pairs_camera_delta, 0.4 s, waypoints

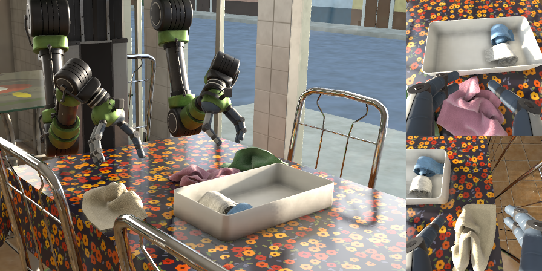R -212 51 1516, 30 93 -23, -75 9 -66, 109, tips 0 -64 145, 12 63 147, -12 62 146. L 71 9 1705, 31 92 -24, -87 17 -46, 51, tips 0 33 144, 12 -35 146, -12 -35 146. Base. Camera 1391, 2 -96 -26

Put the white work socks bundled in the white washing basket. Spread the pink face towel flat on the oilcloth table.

R: position x=+0 y=+0 z=+0 grip=+1 thumb thumb_x=+0 thumb_y=+0 thumb_z=+0 index index_x=+0 index_y=+0 index_z=+0 middle middle_x=+0 middle_y=+0 middle_z=+0 | L: position x=+3 y=-5 z=+15 rotation rx=-0.6 ry=+0.1 rz=-0.5 grip=+9 thumb thumb_x=+0 thumb_y=+6 thumb_z=+1 index index_x=+0 index_y=-4 index_z=+1 middle middle_x=+0 middle_y=-3 middle_z=+1 | base forward=+0 left=+0 turn_left=+0.0
